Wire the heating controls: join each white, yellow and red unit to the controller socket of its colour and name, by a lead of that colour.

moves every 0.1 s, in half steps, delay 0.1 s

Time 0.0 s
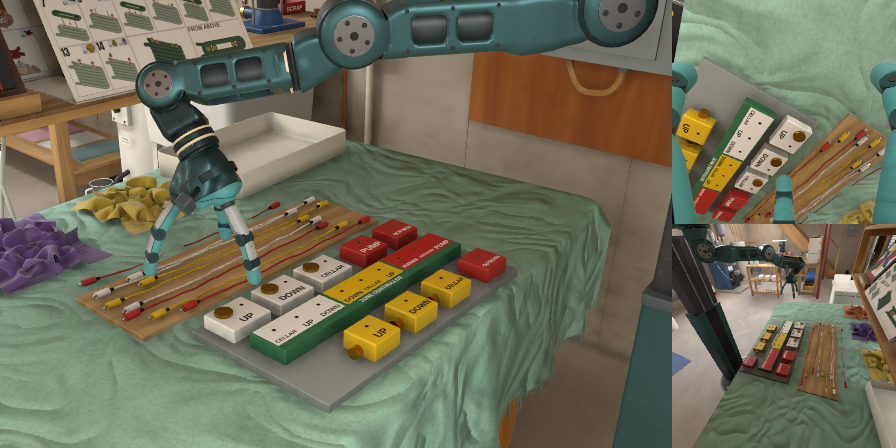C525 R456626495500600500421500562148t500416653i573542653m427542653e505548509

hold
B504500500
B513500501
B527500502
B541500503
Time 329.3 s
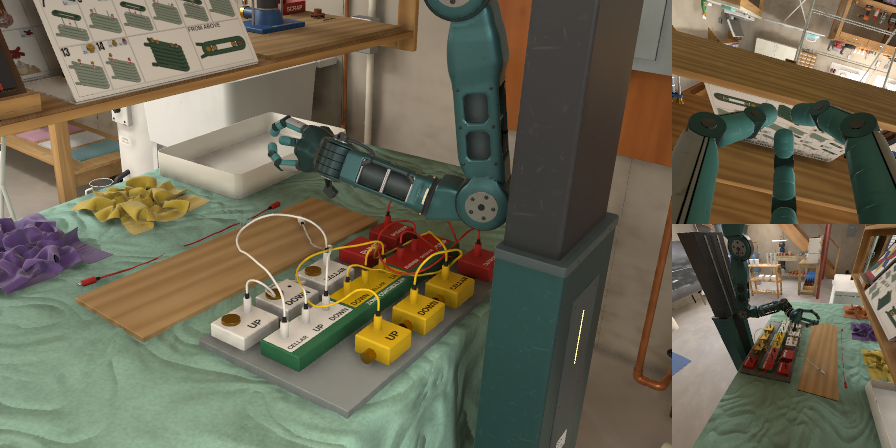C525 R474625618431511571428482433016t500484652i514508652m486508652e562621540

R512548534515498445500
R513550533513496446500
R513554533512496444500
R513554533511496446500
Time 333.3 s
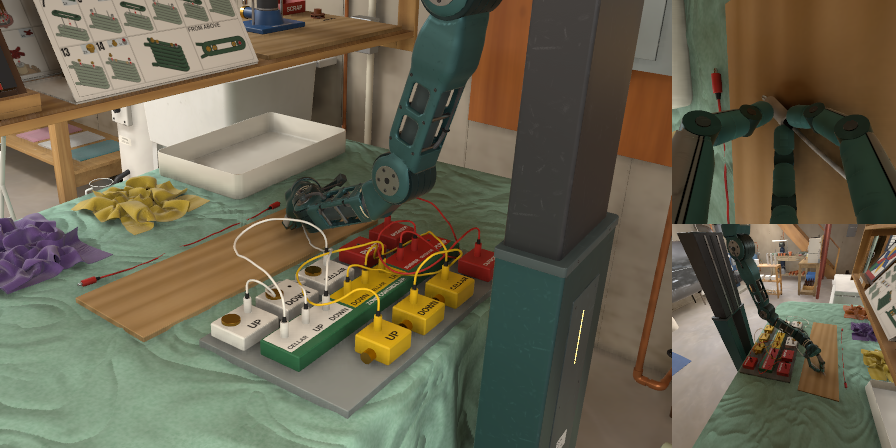C525 R485683654491570570510571430012t500477652i509505651m491505651e531619562

Ri488494493m511494493
Ri489495493m511494493
Ri489495493m511494493
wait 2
R499476498497508500500
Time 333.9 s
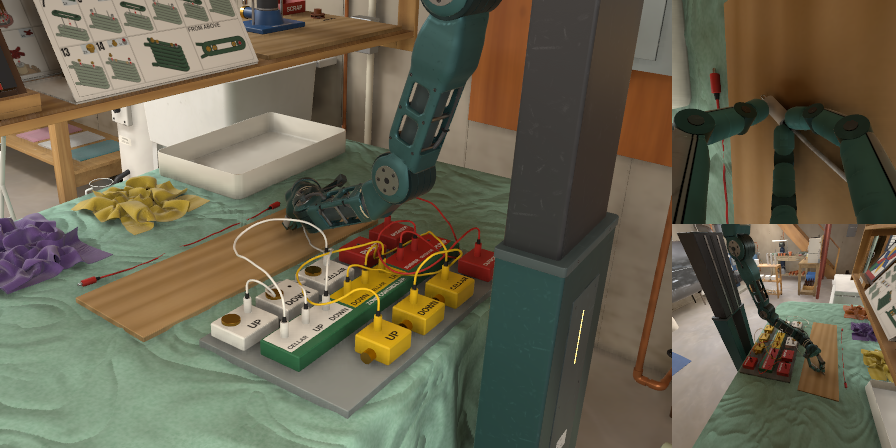C525 R485683654491570570510571430013t500476652i509505650m491505650e531619562

R496450495496516501500
R490432487491530502500
R487432477486542501500
R482442468483548501500
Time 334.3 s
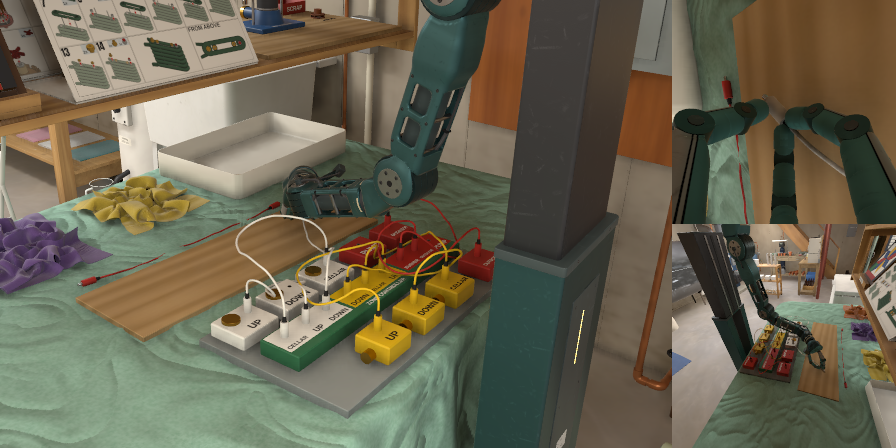C525 R484673652501574568498568426013t500476652i509505650m491505650e529619561

R481458464483546501500
R487476474489530499500
hold
R502498499
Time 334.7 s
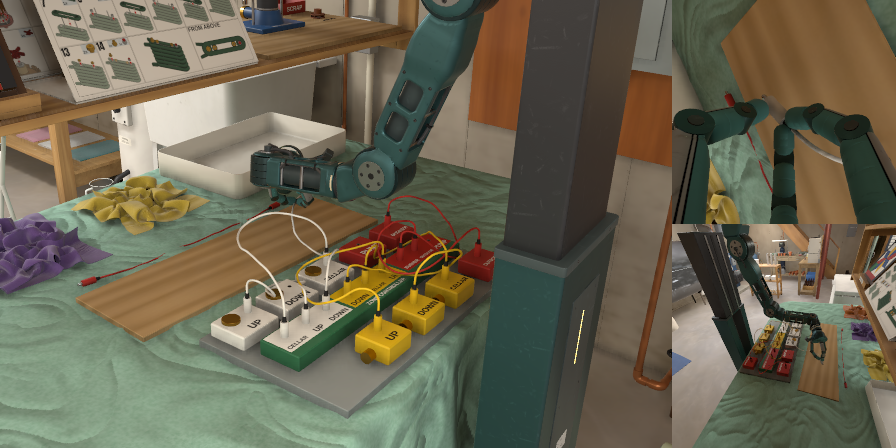C525 R481666646517580558478560423013t500476652i509505650m491505650e522617563

hold
hold
hold
hold
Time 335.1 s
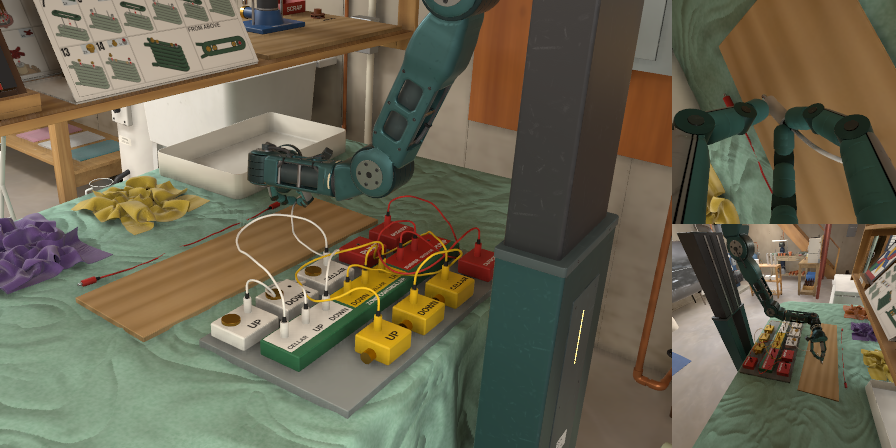C525 R482666646517580558478560423013t500476652i509505650m491505650e521616563

hold
hold
R503474475496502521500
R505448448493504539500
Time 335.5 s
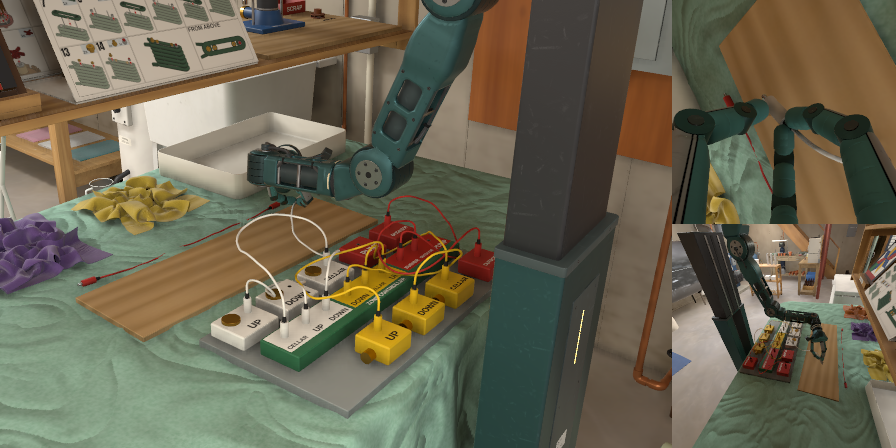C525 R481665646516580558477560423013t500476652i509505650m491505650e524617562

R509434421488502546500
R511432407482498545500
R513428400478492543500
R513426400474488538500
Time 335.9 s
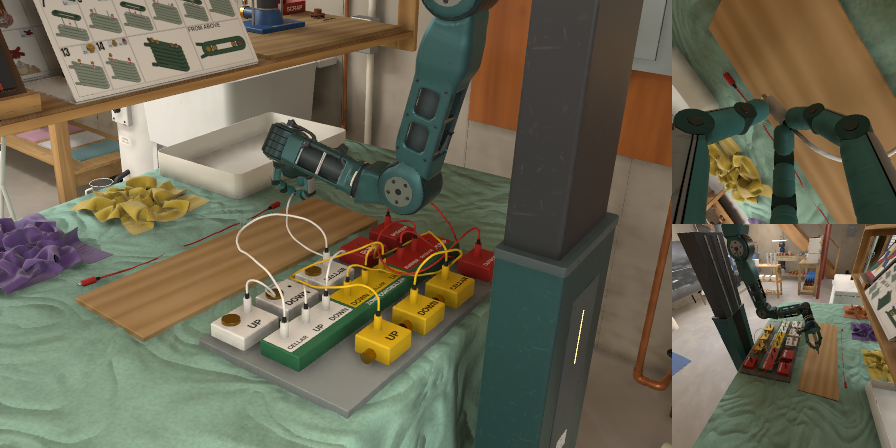C525 R482652629489586549460542418013t500476652i509505650m491505650e539622551

R512430399470482534500
R513434398468478530500
R511446394466472524500
R507464393462466517500
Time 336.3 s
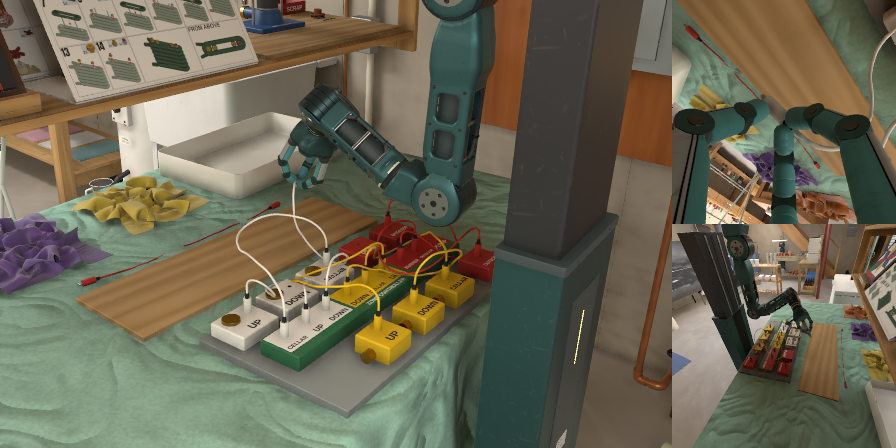C525 R484638607463588528465514407013t500476652i509505650m491505650e550622544

R497494400460462504500
R490524413457462494500
R484548428456466486500
R486560440457468481500
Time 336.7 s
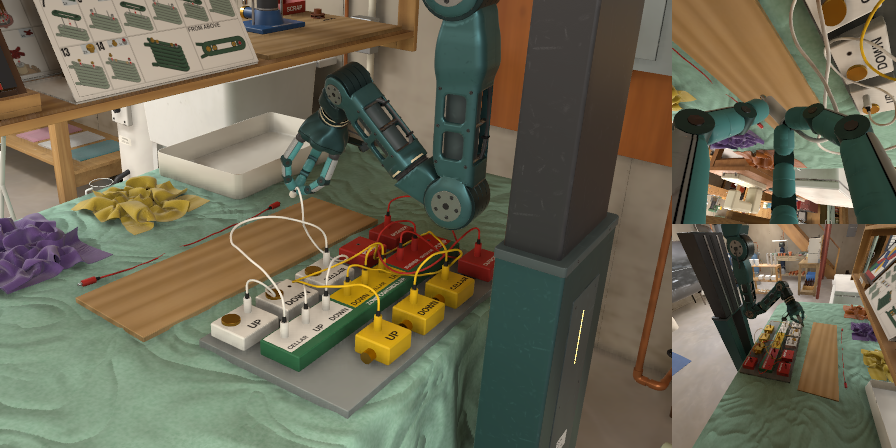C525 R483640584460591487492482402013t500476652i509505650m491505650e550622544

R486564450456472476500
R489566457456474474500
R491566466456478474500
R493564475455482472500
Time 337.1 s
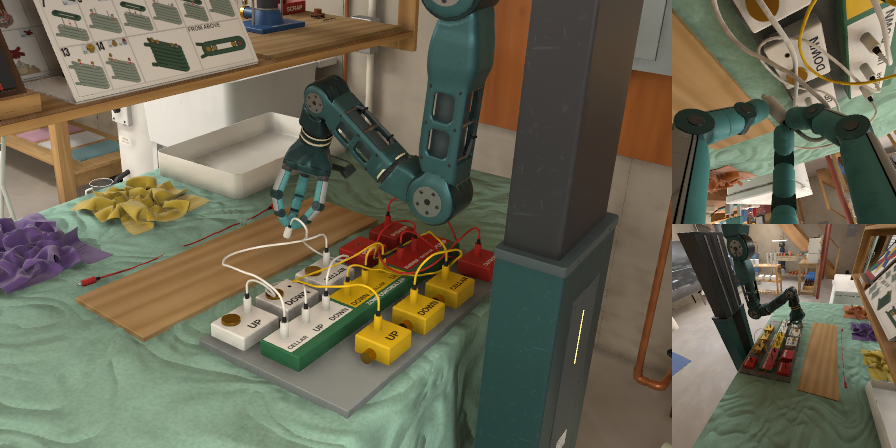C525 R481652574479587456504456410013t500476652i509505650m491505650e542622550

R493560485455488469500
R494554492456492471500
R498536497472496481500
hold
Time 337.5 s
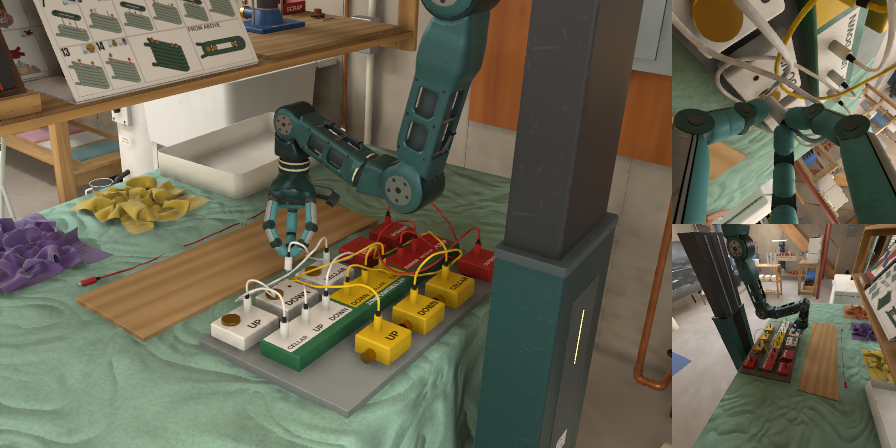C525 R480663570500571430499430429013t500476652i509505650m491505650e531620559

R504502499499500498500
R502498499
hold
hold
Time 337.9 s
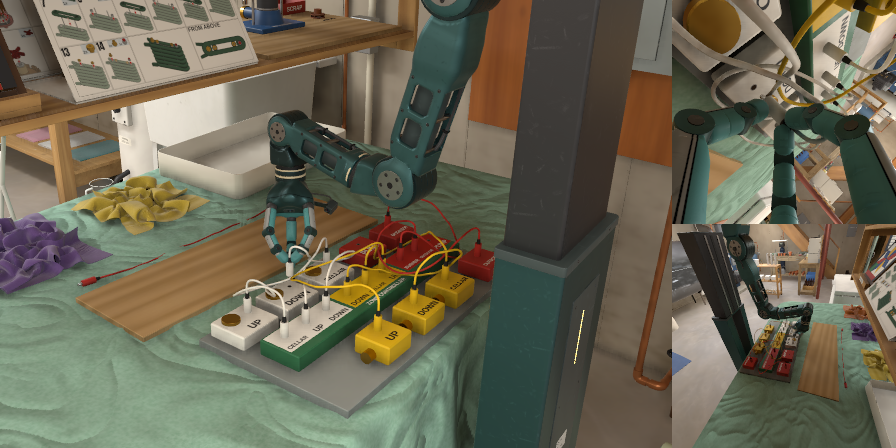C525 R481664570501569428498428431013t500476652i509505650m491505650e531620559

hold
R504506505
R508512507
R507512505
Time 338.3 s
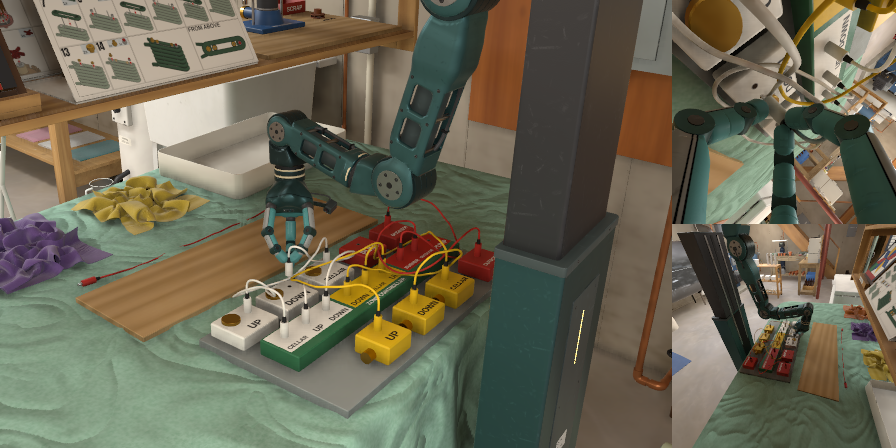C525 R481665571501570428498428430013t500476652i509505650m491505650e531620559

R500512500
R496512495
R494512492
R498510494
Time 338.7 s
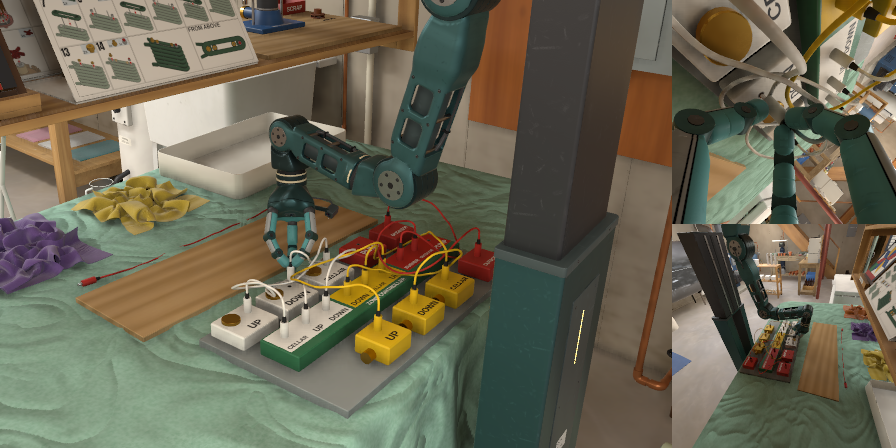C525 R481667571501570428498428430013t500476652i509505650m491505650e531620559

R500512497
R502514499
R502520499
R500524497
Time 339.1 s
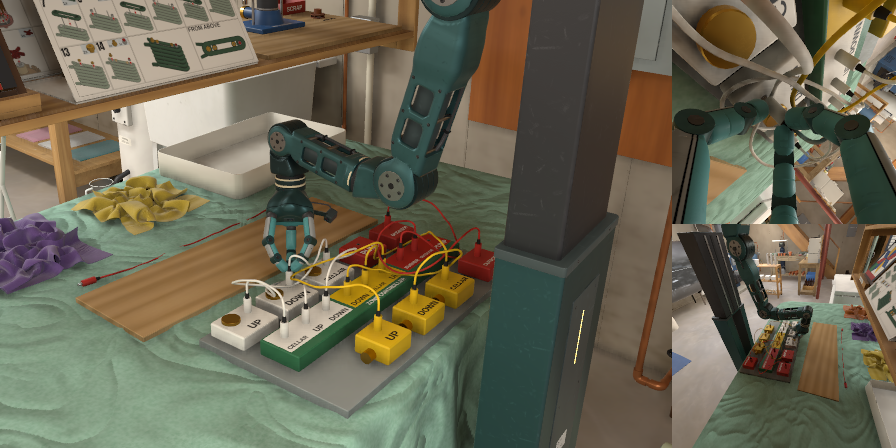C525 R481669570501569428499428431013t500476652i509505650m491505650e531620559

R500524497502500499500
R502522496
R502520496
hold
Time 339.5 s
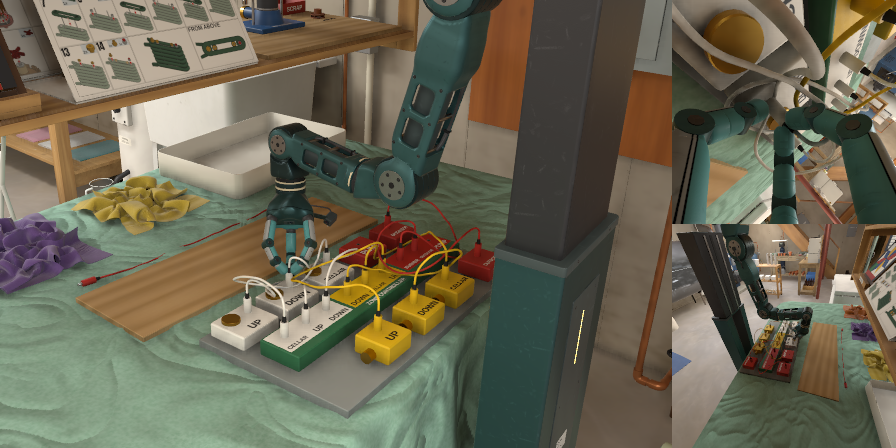C525 R481670570501569428499428431013t500476652i509505649m491505649e531620559

hold
R502520493
hold
hold
R502520493
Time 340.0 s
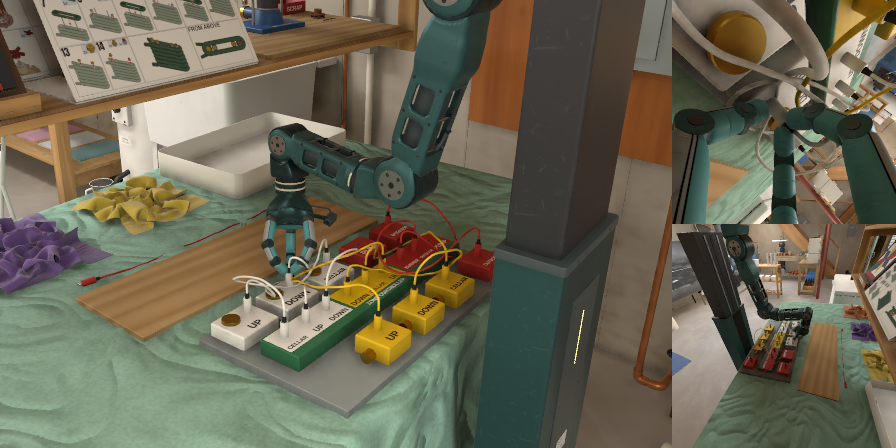C525 R481671571501569428499428431013t500476652i509505649m491505649e531620559

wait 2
R502506496
R503496498
R502496499
R500498497
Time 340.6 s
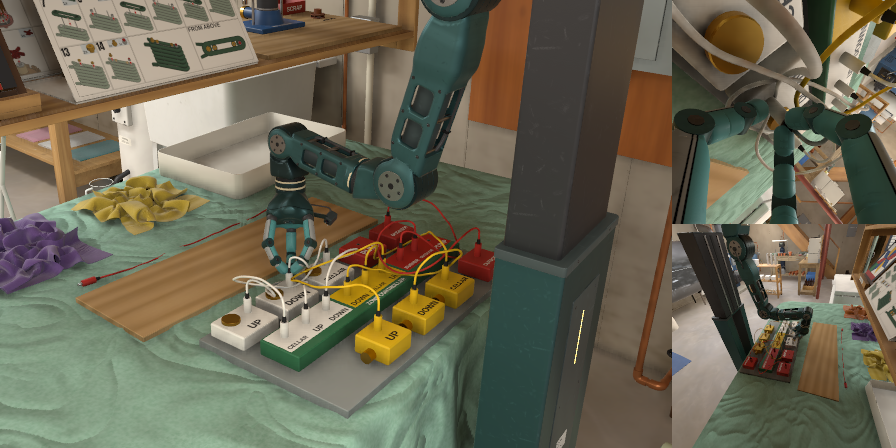C525 R481670571501570428498428430013t500476652i509505650m491505650e531620559

hold
hold
R502502499t500503500i505503503m495503503
R500504500t500505500
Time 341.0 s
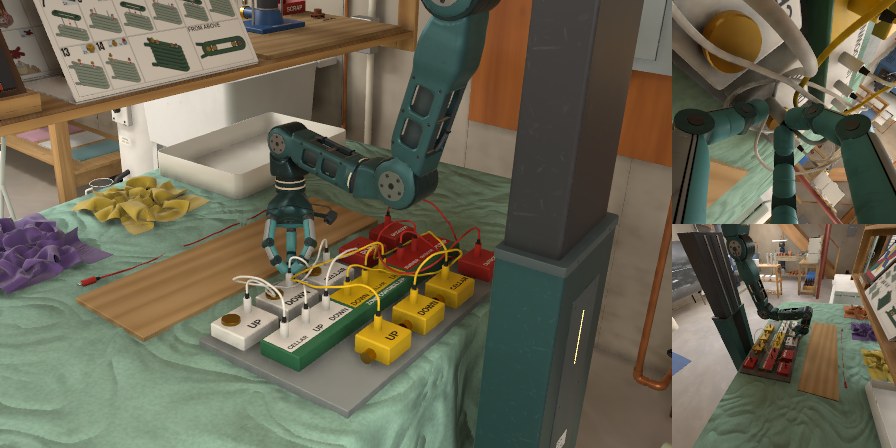C525 R481670570501570429498429430013t500477652i509505650m491505650e531620558

Rt500503500i504502502m496502502
R500500500t500503500i506503501m494503501
R500480516500502503500i505503501
R498456532495506507500i505503501m497502500
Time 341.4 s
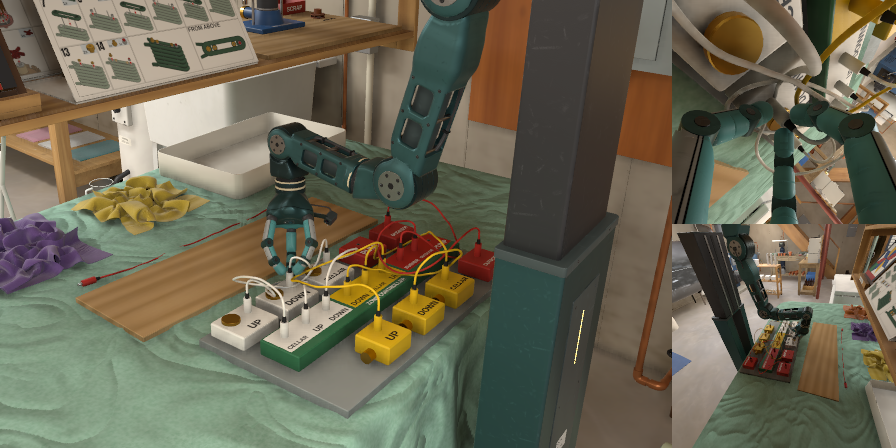C525 R481668572500570428499428430020t500481652i516509652m484509652e531620559

R497436541490512516500i504502501m499500500
R496428537484518525500i501500500
R496430524479524532500i499499500
R496436511477526536500
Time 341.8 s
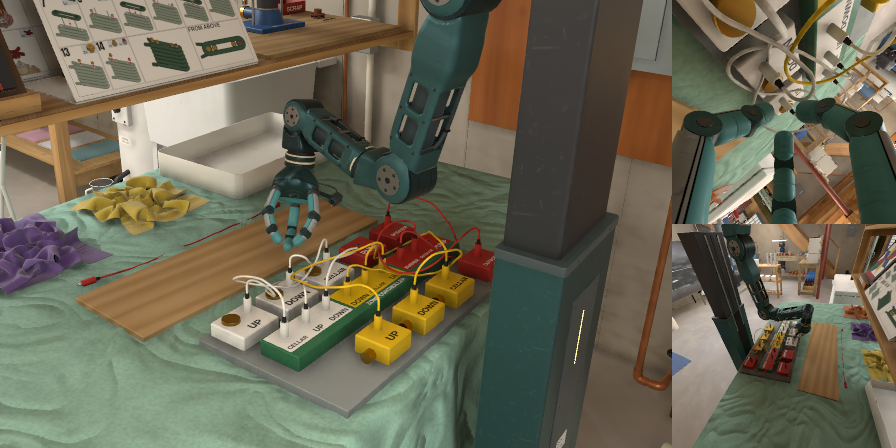C525 R479655578481561423503422438022t500481652i518510653m484509652e533619563

R497442502477524536500
R496442498479524537500
R498440497479524537500
R499442496479522535500
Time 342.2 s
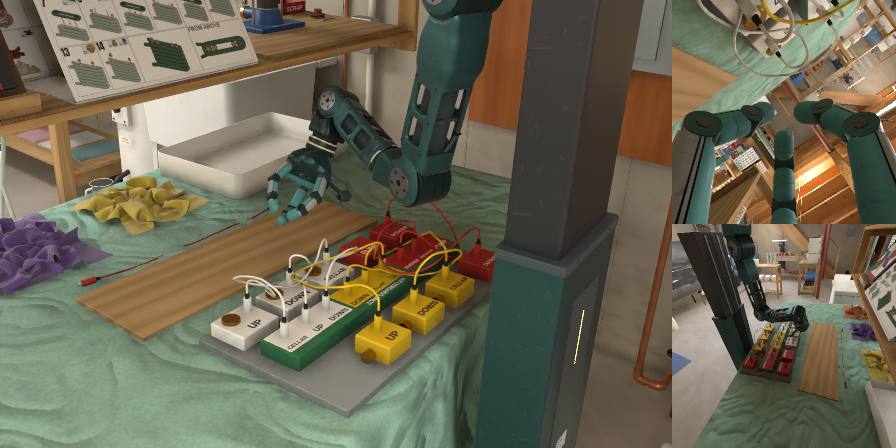C525 R478642578453540421514415449021t500481652i516509653m484509652e539621560

R500462497486514521500
R500486497
hold
hold
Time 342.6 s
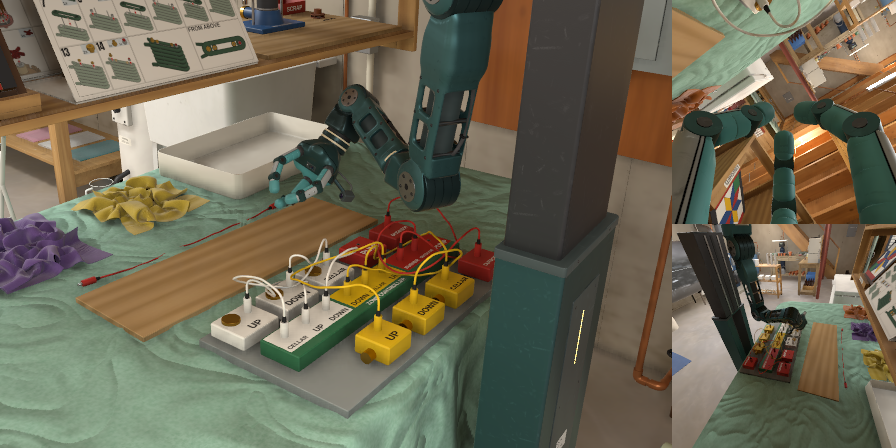C525 R478636578445530422519414453021t500481652i516509653m484509652e541621558

R498502501500500500500
R500500500503500500500
R501498502522496495500
R502496506541492491500
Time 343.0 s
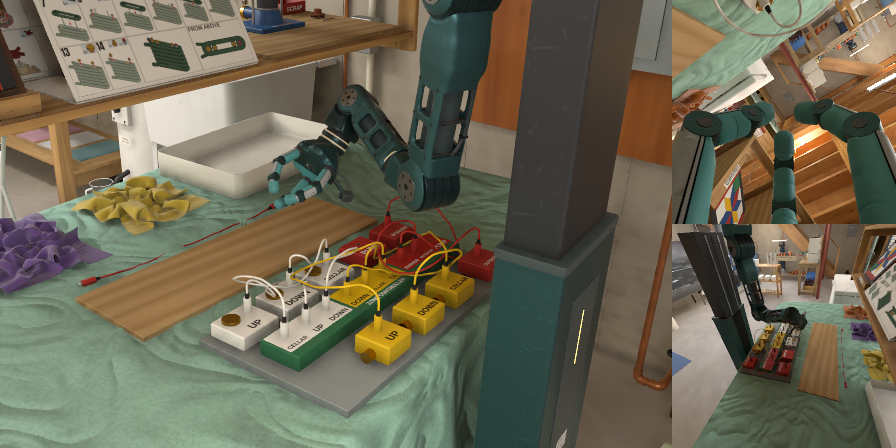C525 R478636578446535424519417448021t500481652i516509653m484509652e541621557

R503506510549488484500
R506520513547486476500
R507538512535482467500
R506554511525480460500
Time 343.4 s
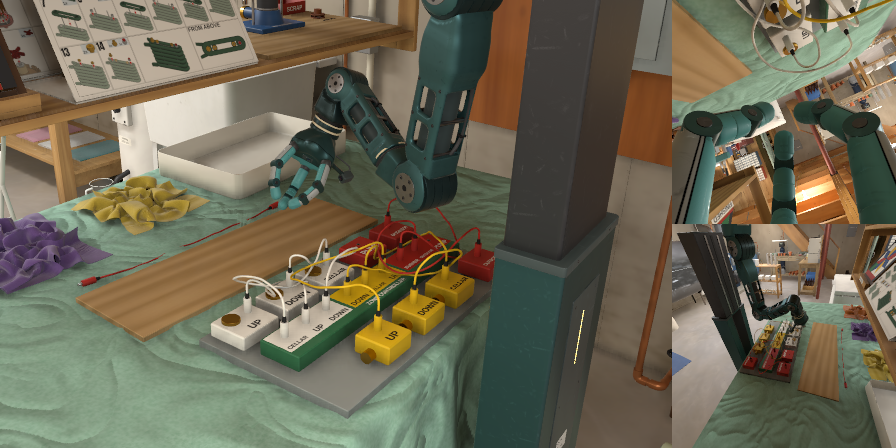C525 R479641581462566435513434426021t500481652i516509653m484509652e538621558

R503572500505478455500
R499578493493480452500
R499574486488484459500
R499562486490490467500
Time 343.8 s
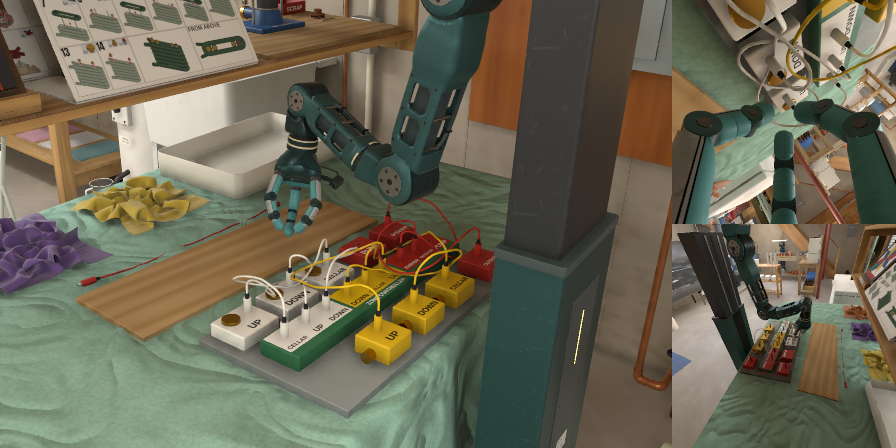C525 R480656580494571430503430428021t500481652i516509653m484509652e530619563

R501538489495496481500
hold
hold
hold
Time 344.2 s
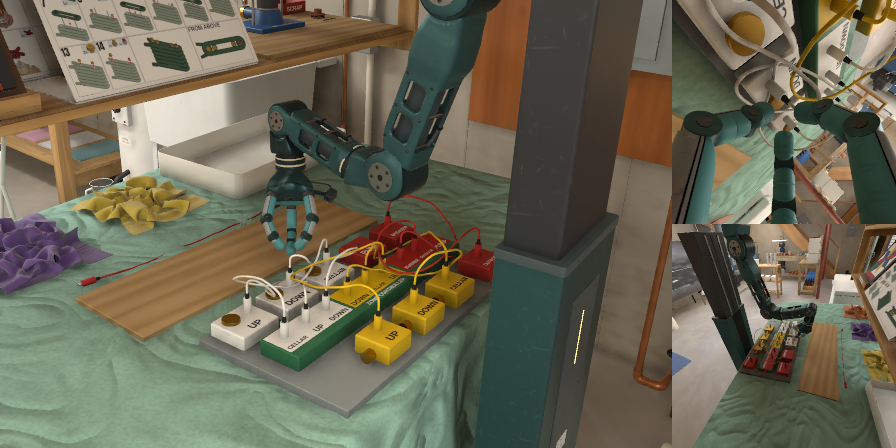C525 R481661578502570429498429430021t500481652i516509653m484509652e528618563

R500510490
R498522481
R500528474
R500528474
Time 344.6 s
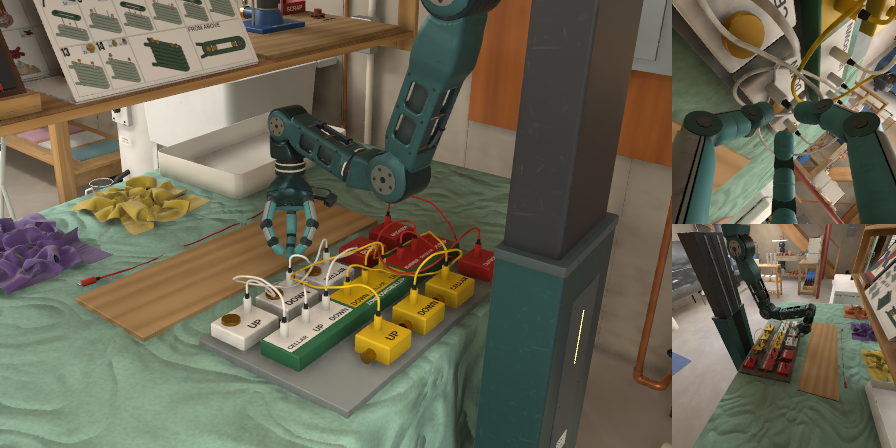C525 R481665575502570429498429430021t500481652i516509653m484509652e529619561

R500528474
R500526477
R500516484
hold
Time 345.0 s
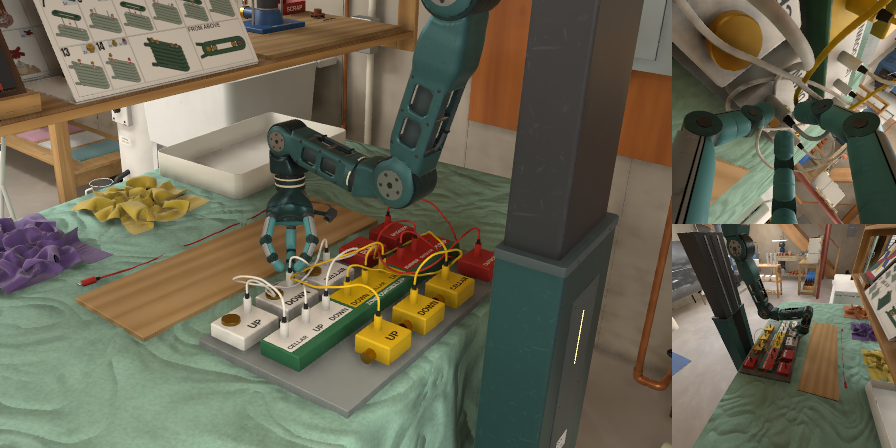C525 R481670570501570429498429430021t500481652i516509653m484509652e531620559

hold
hold
Rt500495500i484491492m516491493
Ri481489489m519489489
Ri482489488m518489488
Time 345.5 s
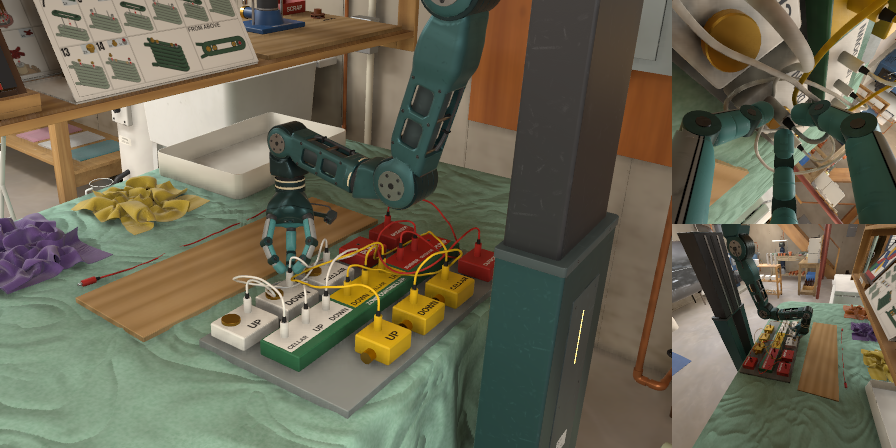C525 R481670570501570429498429430012t500478652i509505650m491505650e531620558

Ri482490487m518490487
hold
Rm517490487
hold
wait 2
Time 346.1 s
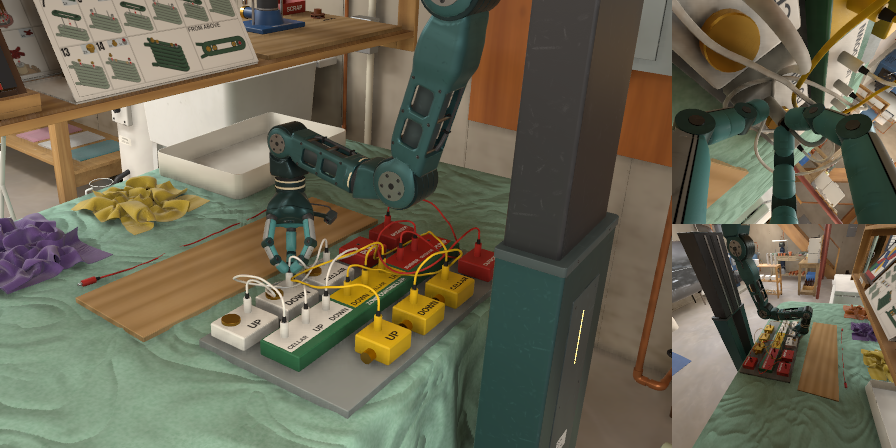C525 R481670570501570429498429430012t500477652i509505649m491505649e531620558

R498498501
R500494503
hold
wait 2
R500494500
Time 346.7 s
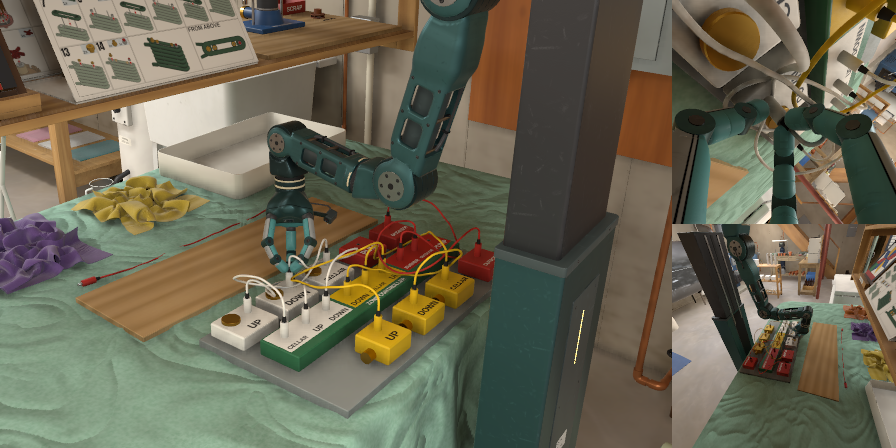C525 R481669570501570429498429430012t500477652i509505649m491505649e531620558

R500492500
hold
hold
R500490503
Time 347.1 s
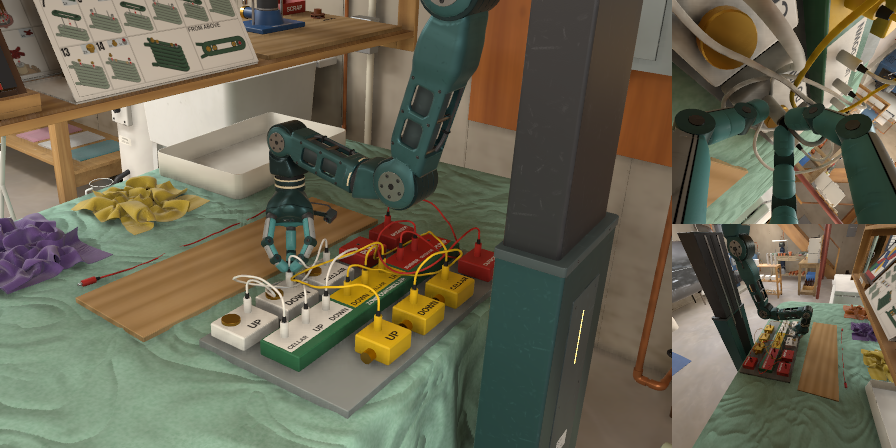C525 R481669570501570429498429430012t500477652i509505649m491505649e532620558

R501488504
hold
hold
hold
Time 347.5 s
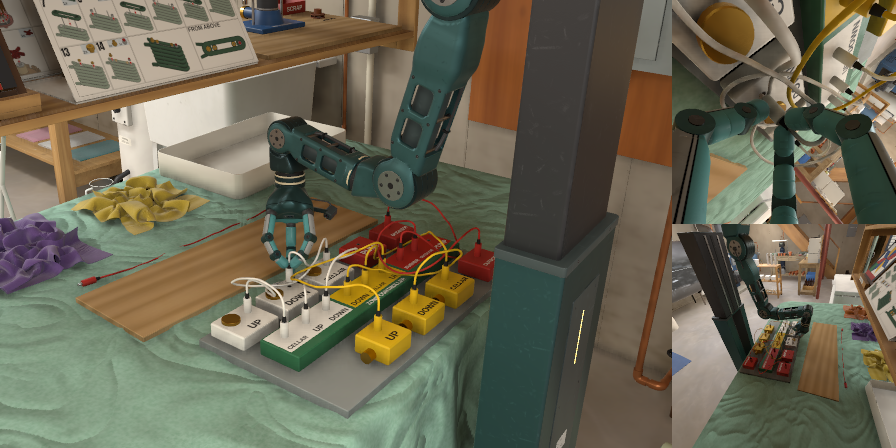C525 R481667571501570429498429430012t500477652i509505649m492505648e531620559

R499472498
R500444497
R500438500
R500462500
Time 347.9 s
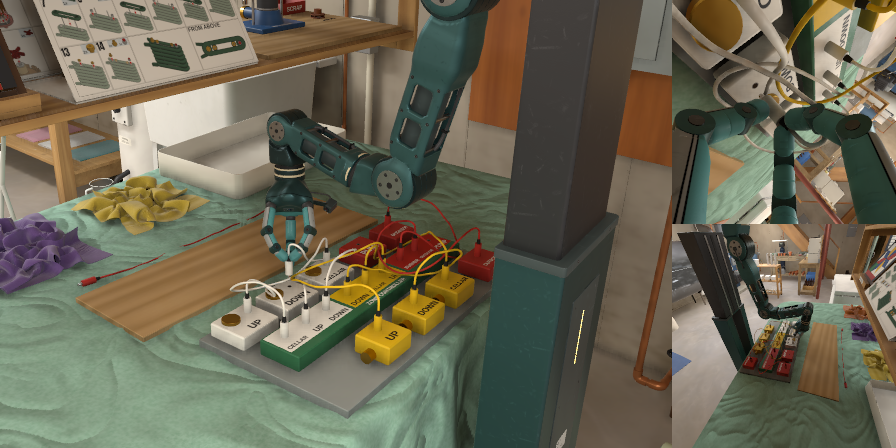C525 R481660570501570429498429430012t500477652i509505649m492505648e530620559

R500486500498500501500
hold
R500500500
hold
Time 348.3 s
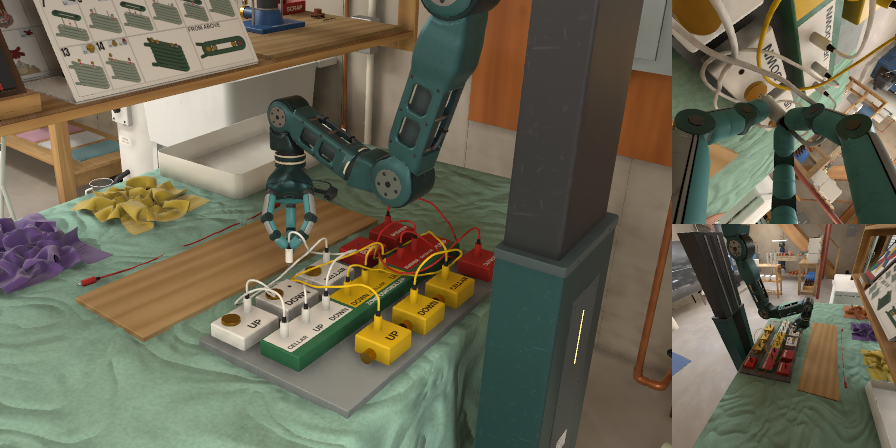C525 R481657571501570429499429430012t500477652i509505649m492505648e530619559

R500502500
R500514500
R502524499
R503530498
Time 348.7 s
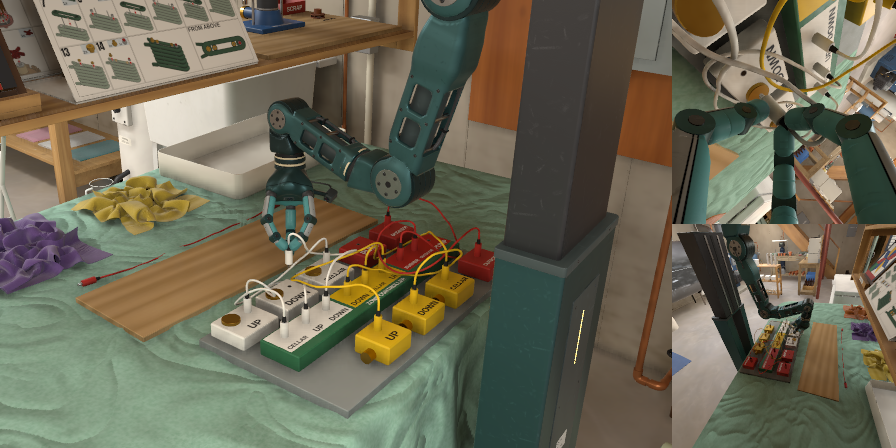C525 R481660570501570428499428430012t500477652i509505649m492505648e531620559

R502528499
R502520499
hold
hold
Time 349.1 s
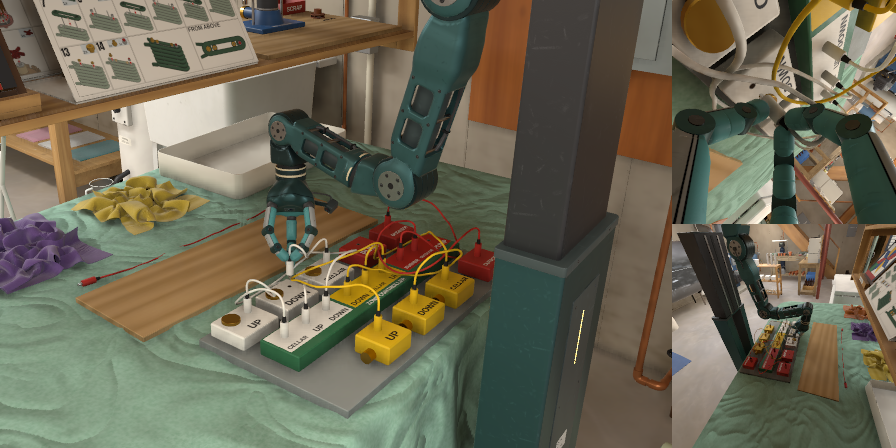C525 R481664570501570428499428430012t500477652i509505649m492505648e531620558

hold
R501508502502500503500
R504514502504500505500
R503516498
R499514496
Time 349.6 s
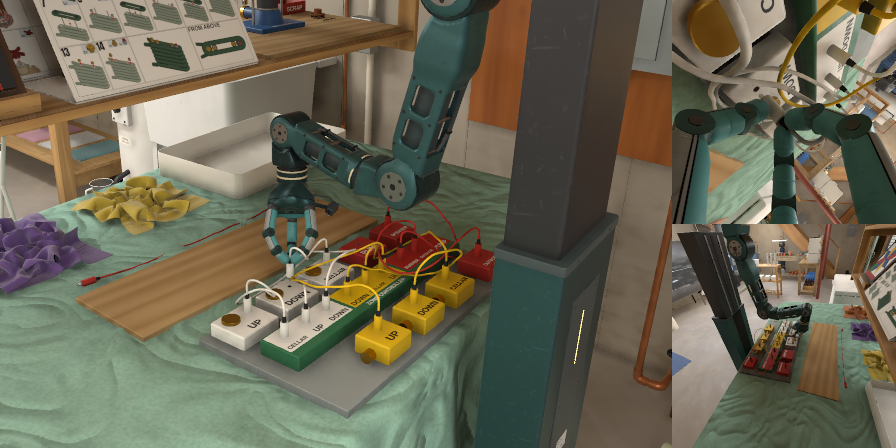C525 R481666570499571430500430429012t500477652i509505649m492505648e533620557

R498512497
R497510500
hold
hold
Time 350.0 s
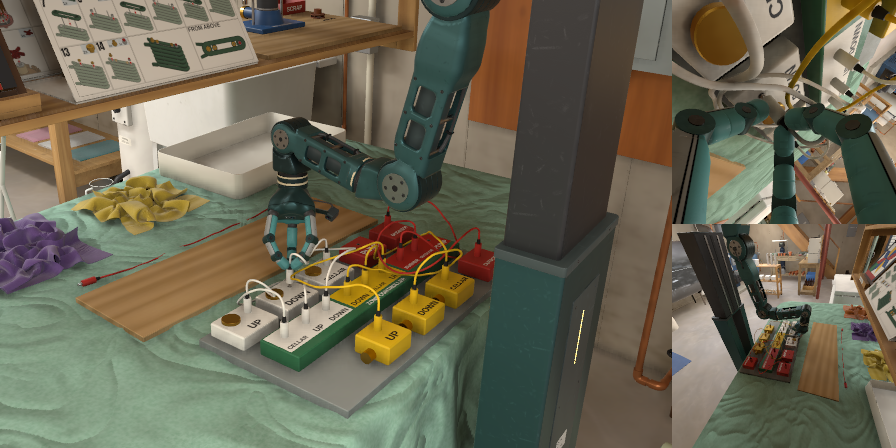C525 R481668570499571430500430429012t500477652i509505649m492505648e533620557

hold
R500510497
R500518497
R500522497
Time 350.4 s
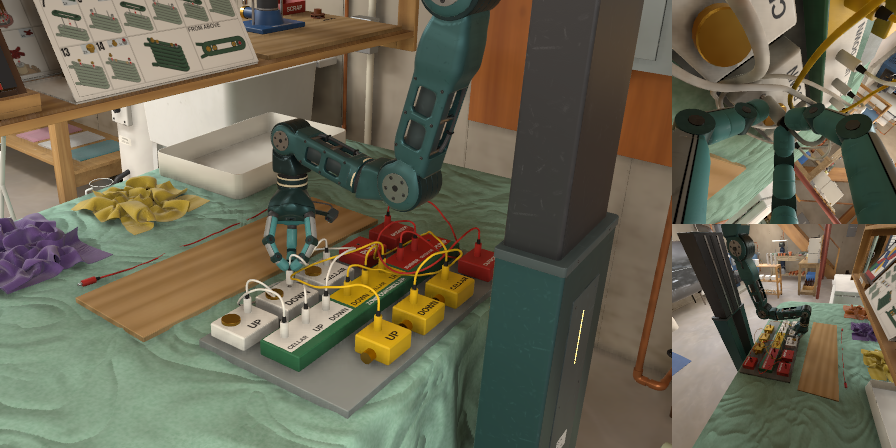C525 R481669570499571429500429429012t500477652i509505649m491505648e533620557

R500524497
R500522497502500499500
hold
hold
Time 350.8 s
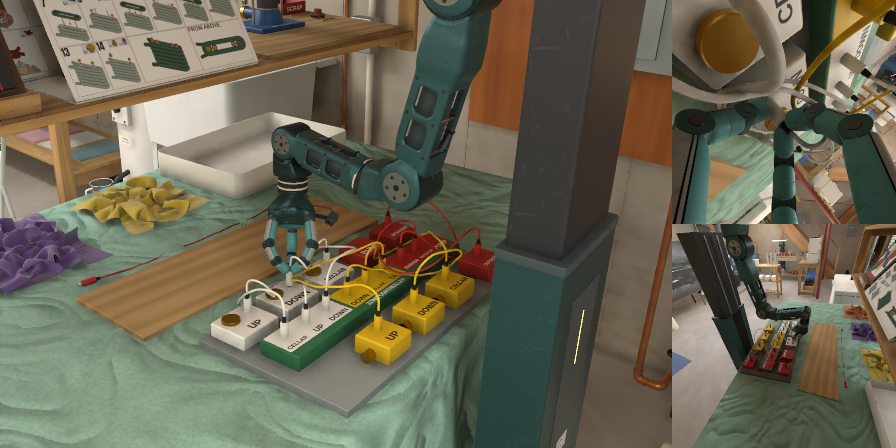C525 R481670570499571430501430429012t500477652i509505648m492505647e533620557

R502504499
R501494502
hold
R500496500
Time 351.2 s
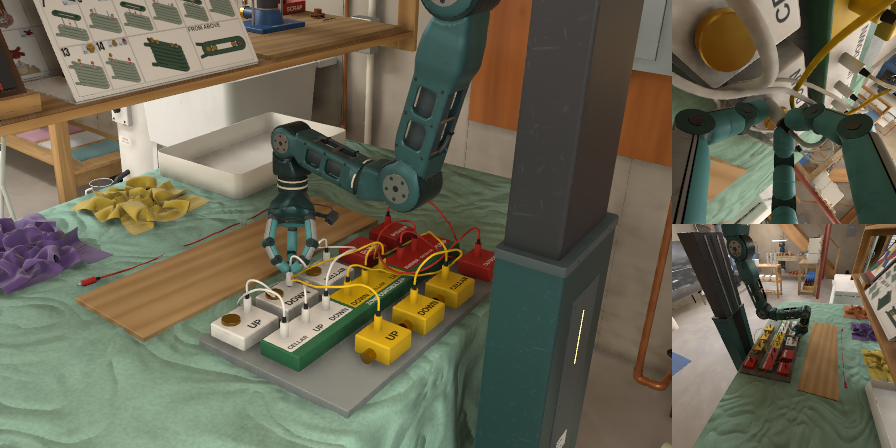C525 R481670570500571430500430429012t500477652i509505648m492505647e533620557

hold
R501498502
hold
R500490503
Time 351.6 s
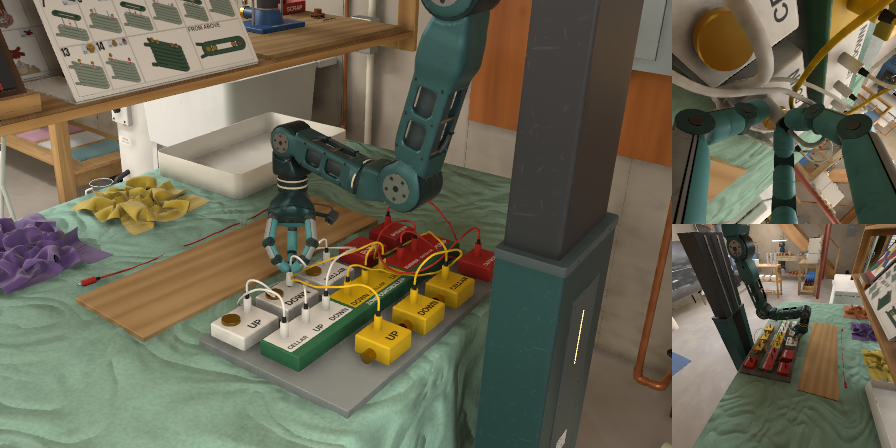C525 R481669570500571430500430429012t500477652i509505649m492505647e533620557

R500480503
R500472503
R502474499
R500482497
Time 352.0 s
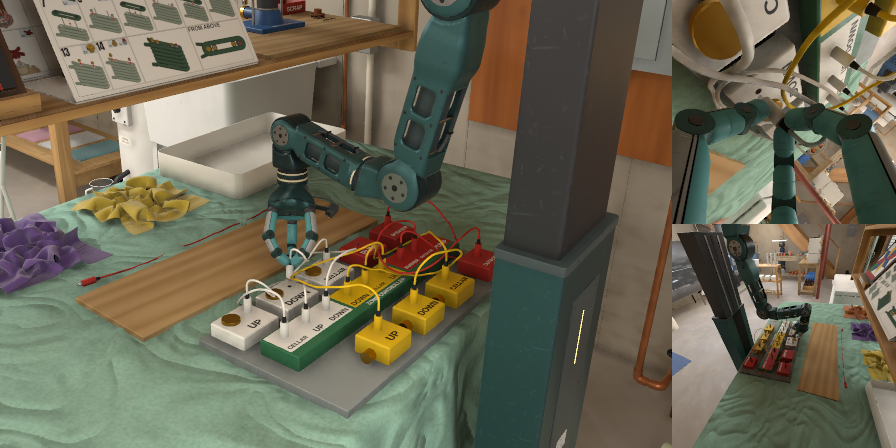C525 R481665570499571430500430429012t500477652i509505649m492505647e533620557

R499492498
hold
hold
R504512502
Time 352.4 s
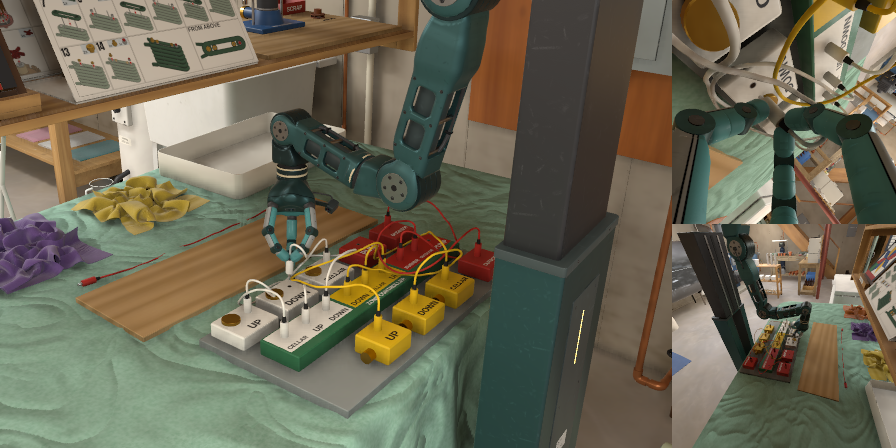C525 R481664570500571430500430429012t500477652i509505649m492505647e533620557

R507522502
R503522498
R498514494
R498512494
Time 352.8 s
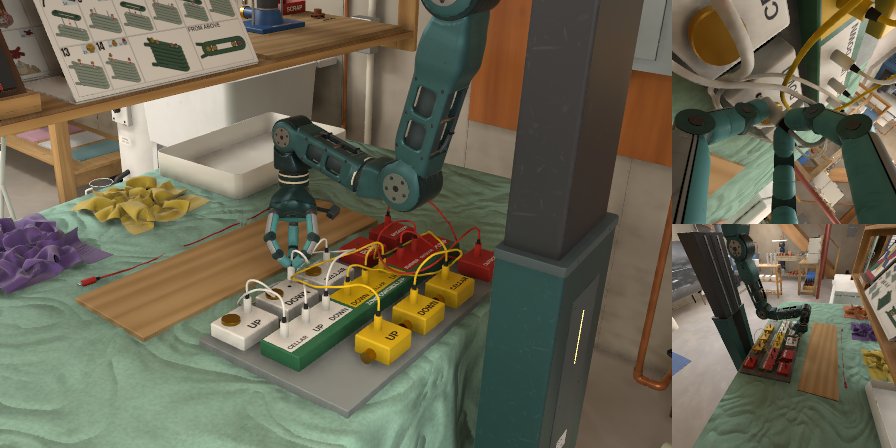C525 R482667569500571430500430429012t500477652i509505649m492505647e533620557

R500512497
R502516499
R502518499
R500520497
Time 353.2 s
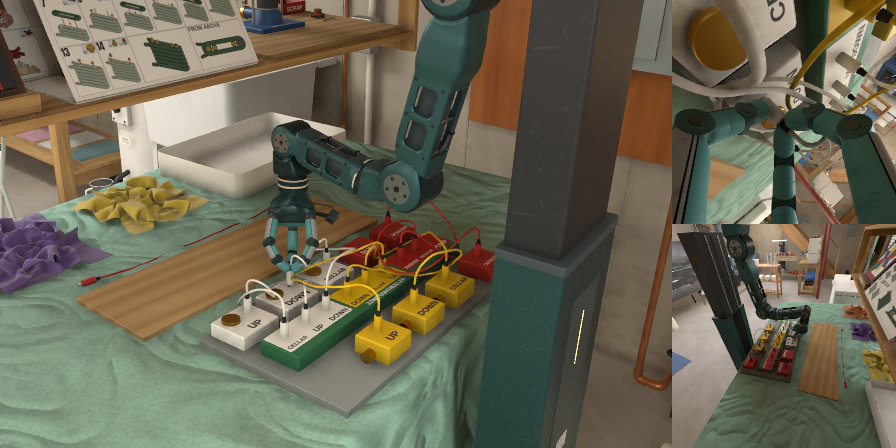C525 R481669569499571430500430429012t500477652i509505648m492505647e534620557

R500522497
hold
hold
hold
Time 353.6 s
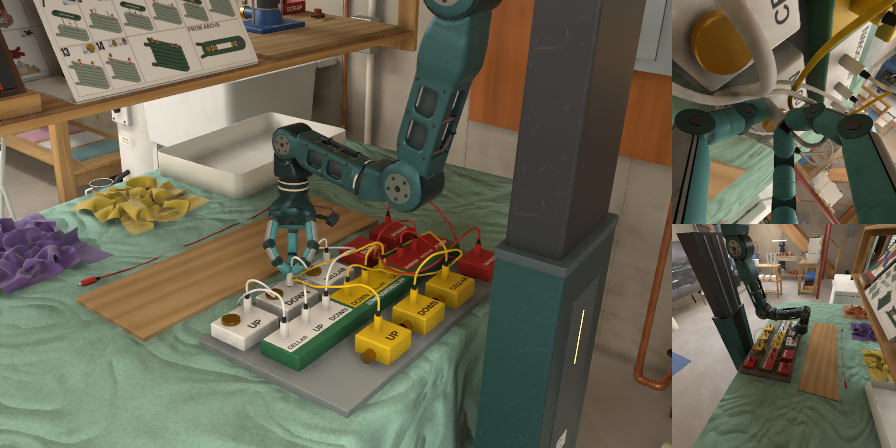C525 R481670569499571430501430429012t500477652i509505648m492504646e533620557

R500520497
hold
hold
hold
